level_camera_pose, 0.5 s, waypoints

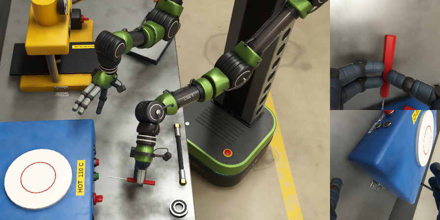R -197 1249 893, -43 63 -65, -34 -78 -53, 126, tips 0 -75 146, 12 74 147, -12 74 147. L -26 1335 677, -12 93 -33, -3 -34 -94, 3, tips 0 10 128, 12 -9 131, -12 -9 131. Camera 1383, 3 81 58, 100 -4 0
R451812473457563435466422447126t500500500i500500500m500500500 L494834419488593467497466406003t500500500i500500500m500500500

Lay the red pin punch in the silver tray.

R451780473 L494802419488593467497466406000t500490496i500515489m500518484
